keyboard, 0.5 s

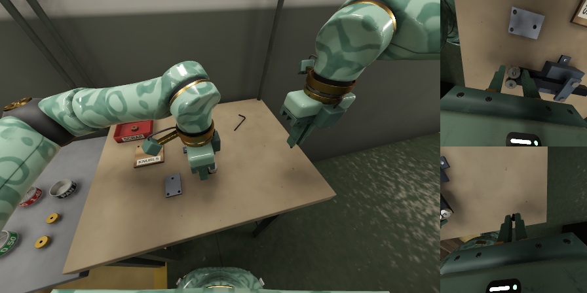R 181 258 239, 0 100 0, 96 0 27, 8. L -46 329 203, 0 100 -1, -25 1 97, 35. Base. Camera 390, 0 76 65, 100 0 0

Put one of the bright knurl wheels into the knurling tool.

R> x8 L> a2 r18 e2 x1
